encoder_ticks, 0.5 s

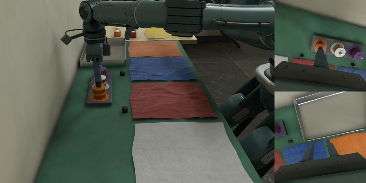R joints 90 62 -84 111 -99 86 -131, 475 -280 114, 26 0 -97, 1 -100 0, 40. L joints 96 17 -101 63 -80 85 -134, 573 101 84, 0 0 -100, 1 -100 0, 0. Torso joints 268. Base. Camera 476 939 449, -3 -89 -45, -100 4 -1
3069,2753,1092,3311,922,3022,554,40,3145,2238,901,2766,1133,3016,520,0,268,0,0,2048

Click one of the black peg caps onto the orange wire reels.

3070,2753,1093,3311,923,3023,554,40,3149,2238,903,2767,1137,3023,521,0,267,0,0,2048
